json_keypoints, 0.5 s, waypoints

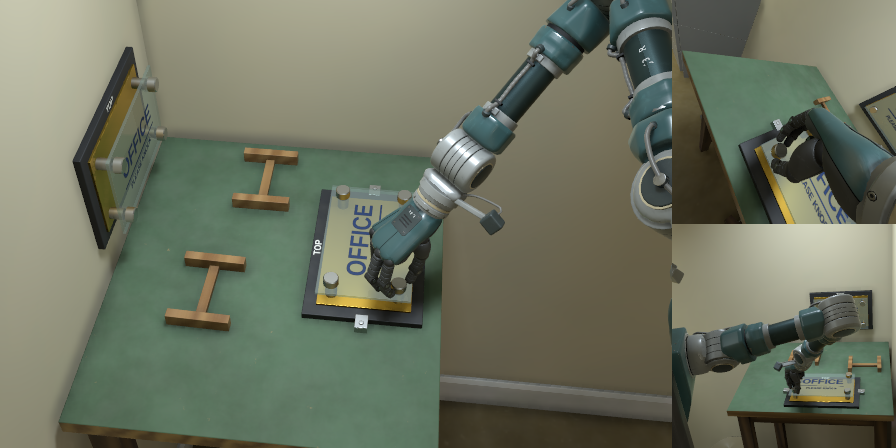R 321 -380 909, 0 0 -100, 95 31 0, 26, tips 15 26 125, 24 67 125, 6 67 126, -10 40 65, -21 40 59. Base. Camera 597 399 1919, -15 -67 -73, -98 21 1
{"arm": {"points": [321.0, -380.0, 1029.2, 299.0, -387.0, 909.3, 342.6, -372.6, 909.2], "thumb": [14.9, 26.0, 124.6], "index": [23.6, 67.0, 125.0], "middle": [6.1, 66.9, 125.6], "ring": [-10.1, 39.9, 65.0], "little": [-21.4, 39.9, 58.6]}, "base": [0.0, 0.0, 0.000]}

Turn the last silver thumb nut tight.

{"arm": {"points": [320.4, -381.7, 1027.8, 300.2, -394.1, 907.9, 339.7, -370.0, 907.7], "thumb": [14.9, 25.8, 123.8], "index": [23.5, 66.3, 125.0], "middle": [6.1, 66.9, 125.7], "ring": [-10.1, 39.9, 65.1], "little": [-21.5, 38.8, 59.4]}, "base": [-0.1, 0.1, 0.000]}
